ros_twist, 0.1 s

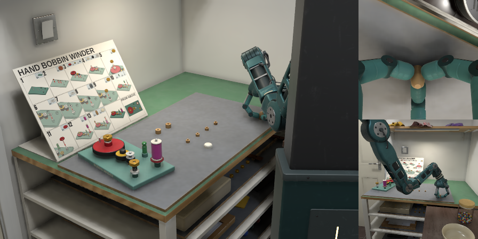R 526 76 13, 0 0 -100, -78 62 0, 11, tips 0 -14 135, 11 7 136, -12 7 135. Base. Camera -954 266 664, 91 6 -40, 6 -100 -2

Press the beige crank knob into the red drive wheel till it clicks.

twist: {linear: {x: 0.000, y: 0.000, z: 0.000}, angular: {x: 0.00, y: 0.00, z: 0.00}}
gripper: {position: 0.000}
thumb: {thumb_x: 0.000, thumb_y: -0.008, thumb_z: 0.010}
index: {index_x: 0.000, index_y: 0.000, index_z: 0.000}
middle: {middle_x: 0.000, middle_y: 0.000, middle_z: 0.000}
cmd_vel: {linear: {x: 0.000, y: 0.000}, angular: {z: 0.00}}
